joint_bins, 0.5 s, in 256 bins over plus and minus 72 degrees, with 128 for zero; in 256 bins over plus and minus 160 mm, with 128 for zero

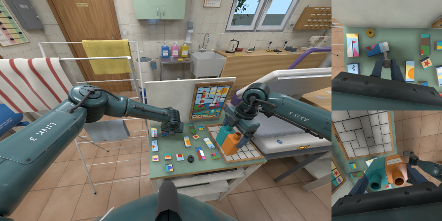R joints 69 60 -68 110 -98 97 -55, 430 -283 185, 0 0 -100, -98 -21 0, 95. L joints 89 1 -121 74 72 -54 81, 547 -29 62, 40 -3 -92, -9 -100 -1, 22. Torso joints 457. Base. Head 1 39. Camera 115 1 577, 78 1 -63, 2 -100 0

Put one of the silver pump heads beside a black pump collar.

128 128 129 128 128 129 128 211 130 119 128 145 119 132 124 28 126 128 128 128 128 128
